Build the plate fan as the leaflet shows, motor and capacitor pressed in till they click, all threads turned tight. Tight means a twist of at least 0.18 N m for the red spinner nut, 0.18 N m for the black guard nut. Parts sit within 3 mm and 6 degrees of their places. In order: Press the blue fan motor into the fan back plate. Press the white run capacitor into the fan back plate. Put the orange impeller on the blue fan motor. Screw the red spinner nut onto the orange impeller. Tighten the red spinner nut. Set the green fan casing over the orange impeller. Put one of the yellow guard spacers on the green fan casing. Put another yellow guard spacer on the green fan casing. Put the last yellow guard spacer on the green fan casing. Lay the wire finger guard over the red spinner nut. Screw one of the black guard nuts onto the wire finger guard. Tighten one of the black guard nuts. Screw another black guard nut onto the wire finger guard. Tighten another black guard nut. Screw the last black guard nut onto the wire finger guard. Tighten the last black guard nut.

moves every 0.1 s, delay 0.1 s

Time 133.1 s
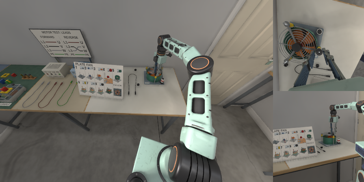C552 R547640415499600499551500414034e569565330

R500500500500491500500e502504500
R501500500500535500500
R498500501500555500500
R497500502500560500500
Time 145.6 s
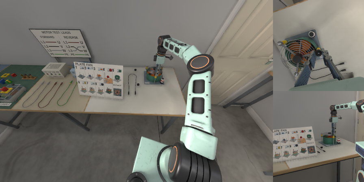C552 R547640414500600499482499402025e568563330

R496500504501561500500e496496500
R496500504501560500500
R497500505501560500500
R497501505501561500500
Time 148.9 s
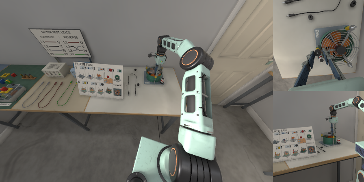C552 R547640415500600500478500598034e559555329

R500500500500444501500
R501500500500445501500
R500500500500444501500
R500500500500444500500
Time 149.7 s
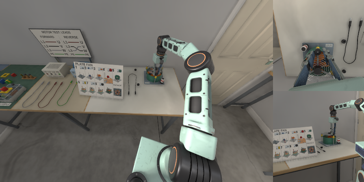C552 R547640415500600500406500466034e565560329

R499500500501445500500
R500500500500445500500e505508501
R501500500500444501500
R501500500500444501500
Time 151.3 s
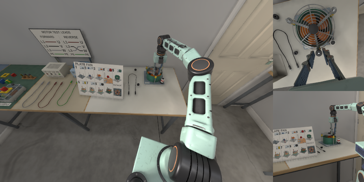C552 R547640415500600499600500502034e570567330

R500500500500504500481
R500500500500524500500
R500500500500545499500
R499500500500554499500e498497500
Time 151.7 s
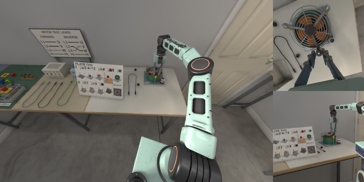C552 R547640415500600499598500478025e570567330

R498500500500555500500
R498500500500556500500
R497500501500556500500
R496500501500557500500e497497500
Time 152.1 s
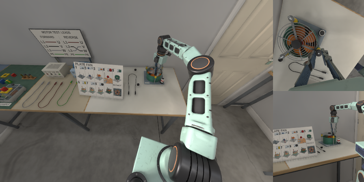C552 R548640414500600500549500413024e569565330

R496500502500556500500
R496500502500555500500
R496500503500556500500
R496501503500556500500
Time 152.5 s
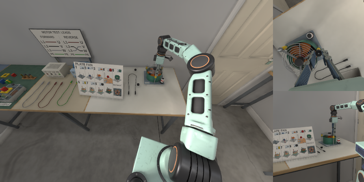C552 R548640414500600500467500406024e568562330

R496501504500556500500e495498500
R496501505501556500500e496498501
R497501505501556500500e496496500
R497501505501556500500
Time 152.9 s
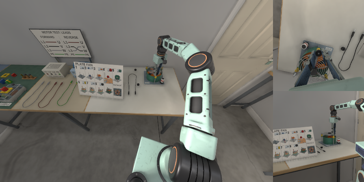C552 R547640414500600499408500462024e566560330

R498501506502556499500
R498501506502557499500
R499501506501557499500
R499501506501556499500e493497500
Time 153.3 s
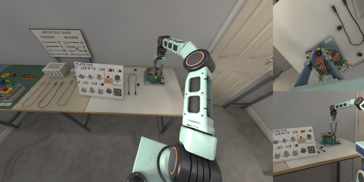C552 R547640414499600499411500545024e564558330

R500501506501556498500e494498500
R500501505501556498500
R501501505501555498500
R501501504501552499500
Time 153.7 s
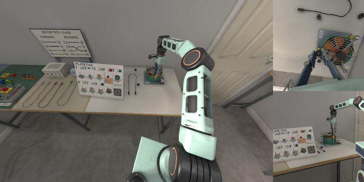C552 R546640414500600500474500597024e561556329

R501501504500548499500
R501501503500543499500
R501501503500538499500e496500501
R501501502500535499500
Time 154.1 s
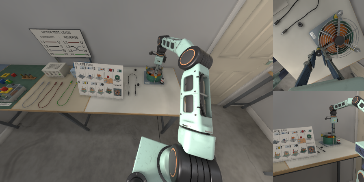C552 R546640415500600500541500591024e557554329

R501501502500530499500
R501501502500518499500
hold
R501501501
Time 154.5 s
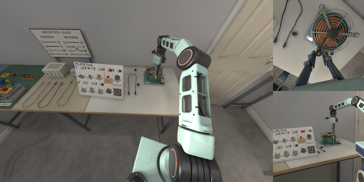C552 R546640415500600499569500573024e556554330

hold
R501501501501501500510
hold
R501501501500501500500
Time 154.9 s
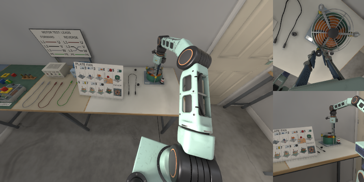C552 R547640415500600500569500572028e556554329

hold
hold
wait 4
R500501499
hold
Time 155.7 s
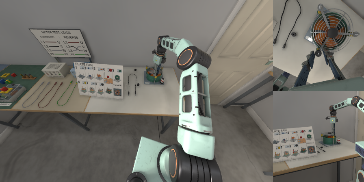C552 R547640415500600500570500572034e556554329

hold
hold
R500487499
R500474495
R500471487
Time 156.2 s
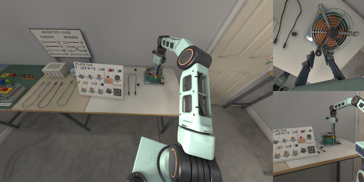C552 R547639414500600500570500572034e556553329

R499476479
R499481479
R499486483
R499494490
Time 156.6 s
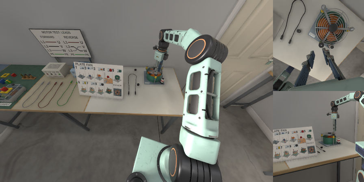C552 R547628407500600500570499572034e558541322

hold
R500500500
hold
B501500500
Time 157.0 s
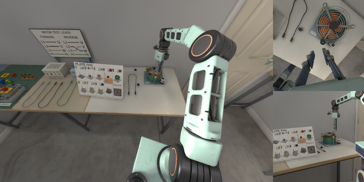C552 R546626405500600500570500572034e558538320

B508502500
B522506500
B536510500
B547513500
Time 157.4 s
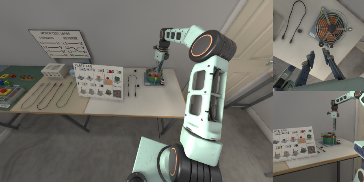C552 R546626405500600500570500572034e558538318

B553514500
B553513500
B547512500
B537510500
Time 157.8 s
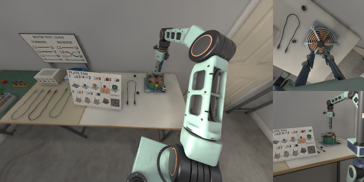C552 R546626405500600500570500572034e558538317

B523506500
B508502500
hold
hold
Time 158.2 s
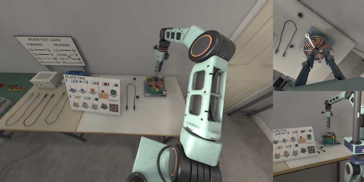C552 R546626405500600499570500572034e558538320

hold
hold
hold
R499499499500498500510
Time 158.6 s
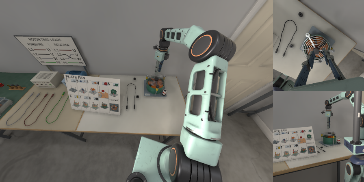C552 R546626405500600500570500572034e558538320

R491494494500489500500
R483489488500477500500
R477494483500463500500
R474503481500451501500
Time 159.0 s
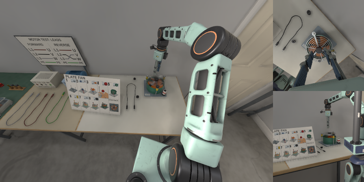C552 R541623401501600500550500587044e558535318

R475509482500446501500e508495494
R477510483500445501500e510499497
R478511484500444500500e509502499
R479512485500444501500
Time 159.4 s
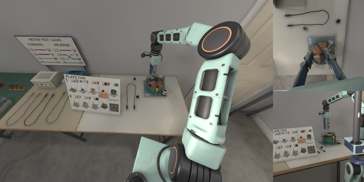C552 R530627393500600500470500596044e560532315

R481512486499445501500
R482512487500445501500
R481513487500445501500e510509505
R482514487500444500500e511512506
